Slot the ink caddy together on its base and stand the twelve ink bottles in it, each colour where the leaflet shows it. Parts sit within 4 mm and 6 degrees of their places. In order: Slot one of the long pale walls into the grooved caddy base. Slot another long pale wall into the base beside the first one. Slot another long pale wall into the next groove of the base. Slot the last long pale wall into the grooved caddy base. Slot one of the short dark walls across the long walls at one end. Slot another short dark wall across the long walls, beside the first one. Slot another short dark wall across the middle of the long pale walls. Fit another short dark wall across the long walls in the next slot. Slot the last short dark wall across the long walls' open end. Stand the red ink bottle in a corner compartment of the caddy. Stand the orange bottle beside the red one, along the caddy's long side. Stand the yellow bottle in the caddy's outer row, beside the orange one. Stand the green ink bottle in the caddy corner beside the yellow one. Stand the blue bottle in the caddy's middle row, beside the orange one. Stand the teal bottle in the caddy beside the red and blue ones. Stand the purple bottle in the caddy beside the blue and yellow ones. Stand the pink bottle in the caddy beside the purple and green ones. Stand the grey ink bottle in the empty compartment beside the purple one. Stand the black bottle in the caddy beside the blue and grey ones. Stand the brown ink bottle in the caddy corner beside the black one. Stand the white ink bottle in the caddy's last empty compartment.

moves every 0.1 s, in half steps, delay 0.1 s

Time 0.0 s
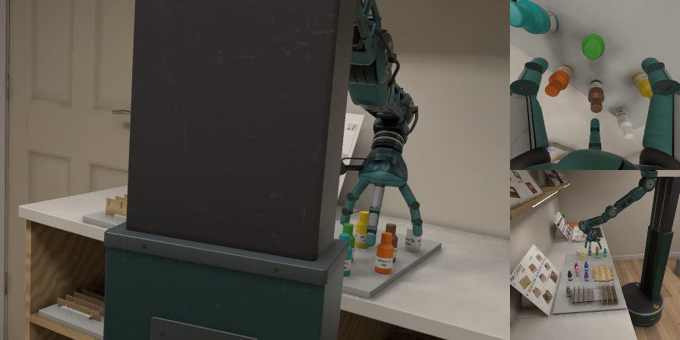C510 R568583566500600500531500595148t500416653i573542653m427542653e546501528

hold
R500492510502498498500t500506500i495497500m505497500
R502482525506498499500t500512500i490494500m510494500
R504466545511494498500i490494500m510494500
R508450562517488495500t500509500i491495500m509495500
R513446567521480493500t500506500i491495500m509495500
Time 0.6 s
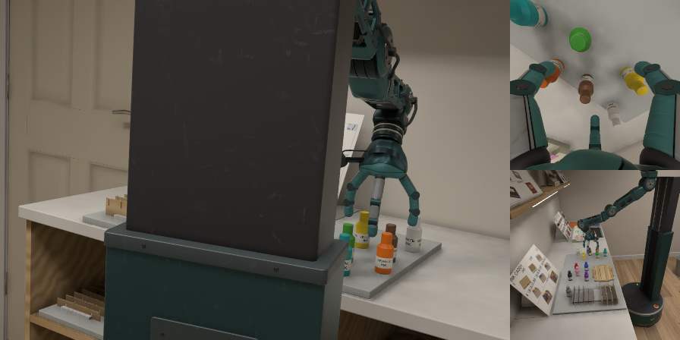C510 R568578573501600506528494596129t500427653i563536653m437536653e546498529

R521454556521474493500t500505500i491495500m509495500
R527464541521470493500t500505500i491495500m509495500
R531478519519466495500t500507500i491495500m509495500
R533492497515464494500t500508500i490495500m510495500
R536498482511464494500t500508500i490494500m510494500
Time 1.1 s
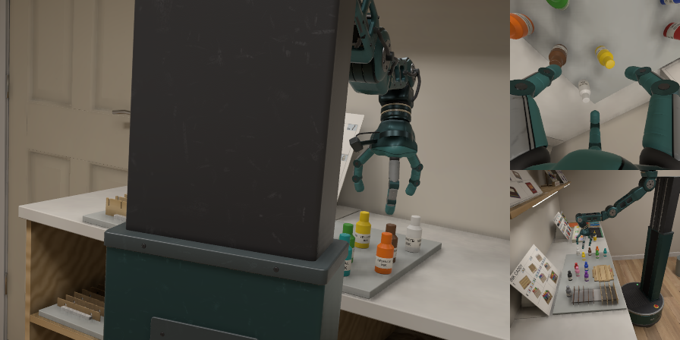C510 R575569584502597525501475597103t500437653i550529653m450529653e546500528

R532504465507464493500t500508500i490494500m510494500
R531508448505462493500t500508500i490494500m510494500
R525512435501462492500t500508500i490494500m510494500
R523512423497462491500t500508500i489494500m511494500
R519510414493462491500t500511500i489494500m511494500
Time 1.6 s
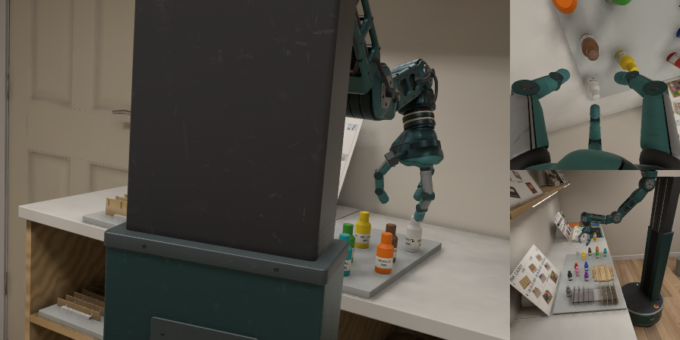C510 R583570572498596529467472590072t500449653i536521653m464521653e545514516

R514506405491464492500t500512500i489493500m511493500
R509502398487464492500t500512500i489493500m511493500
R504500393483466491500t500513499i488493499m512493499
R498496390481468493500t500513499i493496499m507496499
R494492390481470495500t500513500i495497500m505497500
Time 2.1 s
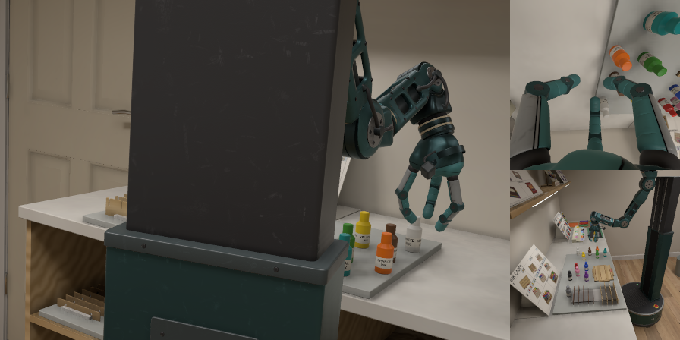C510 R585571545498598518438484577035t500467653i519511653m481511653e539527498

R491488395481472495500t500512500i497498500m503498500
R488486403481476495500t500506500i499499500m501499500
R489486421483480495500t500508496i486492493m514492493
R491488444486486498500t500502500i499499500m501499500
R495494471492492499500t500505498i494497497m506497497
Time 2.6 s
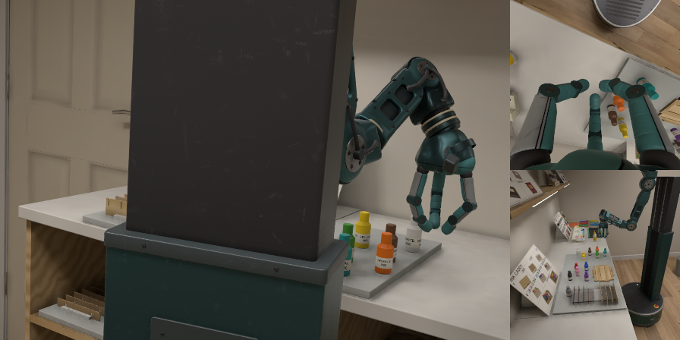C510 R583567520500600503422498563012t500482651i511506650m489506650e531535483

R498498489t500512495i488493492m512493492
Rt500500501i504502502m496502502
Rt500500501i500500501m500500501
Rt500494504i508505504m492505504
Ri505503502m495503502 B500500502
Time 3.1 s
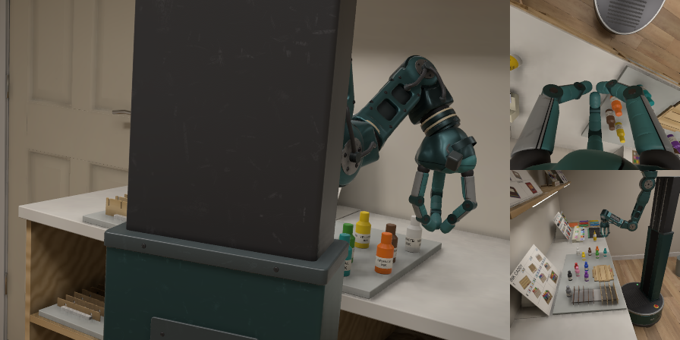C510 R582567517500600500421500561008t500486651i510506650m490506650e530535481

B500500506
B500500512
B500500519
B500500526
B500500532
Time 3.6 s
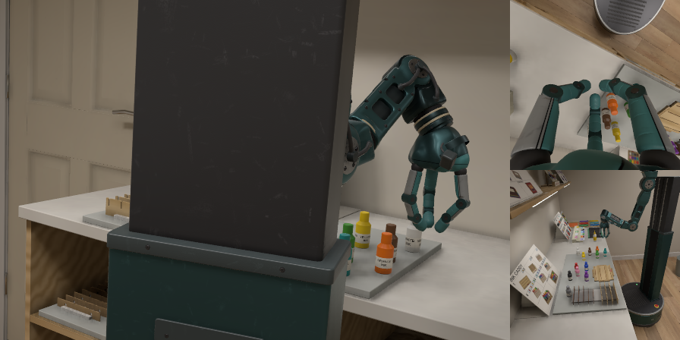C510 R579567520500600500418500558017t500483652i514508652m486508652e529535482

B500500537
B500500542
B500500548
B500500553
R498500502 B500500559
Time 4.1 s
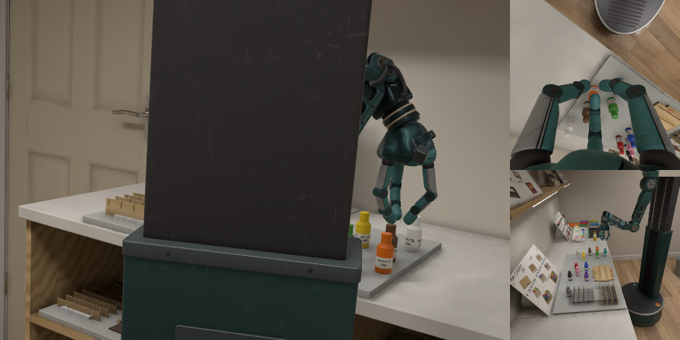C510 R567567530500600500411500545017t500483652i514508652m486508652e523535484

B500500563
B500500567
B500500571
B500500575
B500500578
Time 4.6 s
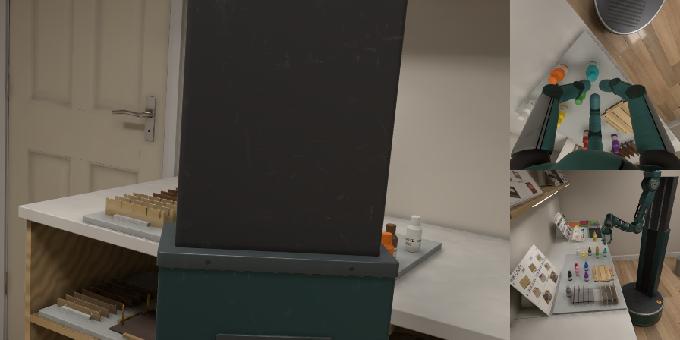C510 R545567542500600500402500522017t500483652i514508652m486508652e513535486

B500500580
B500500583
B500500585
B500500586
B500500587
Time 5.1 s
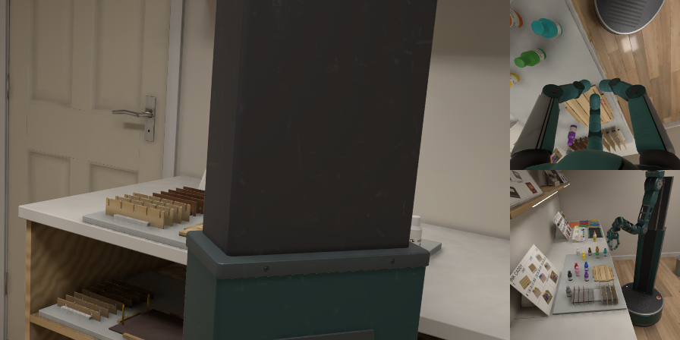C510 R514567548500600500400500492017t500483652i514508652m486508652e501535486

B500500589
B500500589
B500500589
B500500587
B500500586
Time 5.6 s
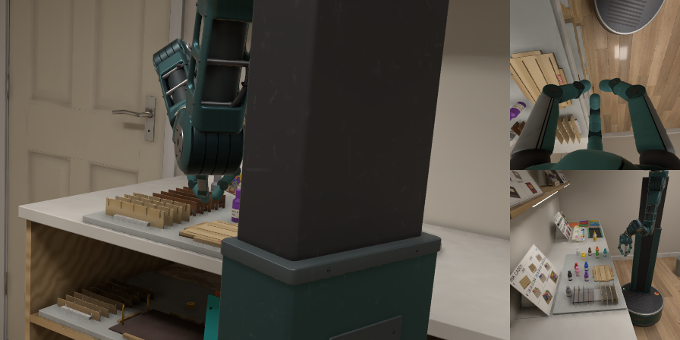C510 R481567544500600500408500460017t500483652i514508652m486508652e488535481

B500500585
B500500583
B500500580
B500500577
B500500573
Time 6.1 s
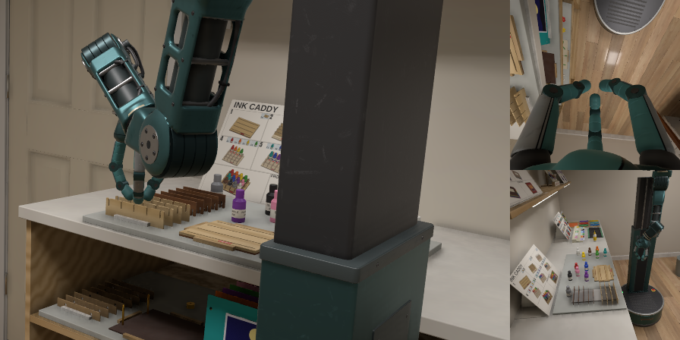C510 R453567531500600500424500435017t500483652i514508652m486508652e478535473

B500500569
B500500565
B500500561
B500500556
B500500552
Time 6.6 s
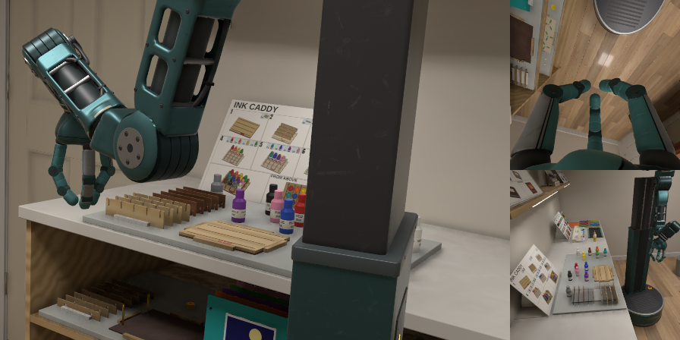C510 R434567515500600500442500418017t500483652i514508652m486508652e472535465

B500500546
B500500540
B500500534
R502500502 B500500529
B500500523
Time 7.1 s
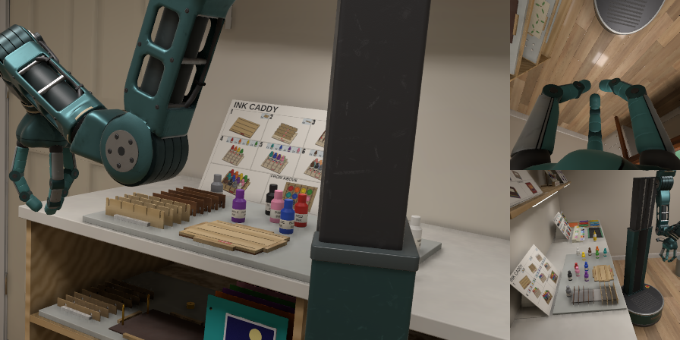C510 R424567503500600500455500411017t500483652i514508652m486508652e470535458

B500500516
B500500509
hold
B503500496
B509500487
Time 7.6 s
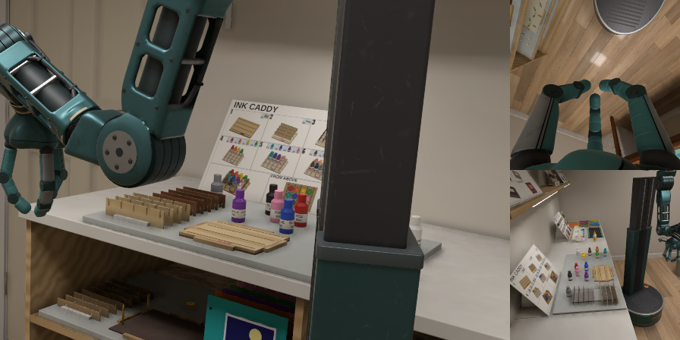C510 R422567499500600500459500409017t500483652i514508652m486508652e469535456

B516500477
R496502501 B522499468
R495502503 B527499460
B532499453
B537498446
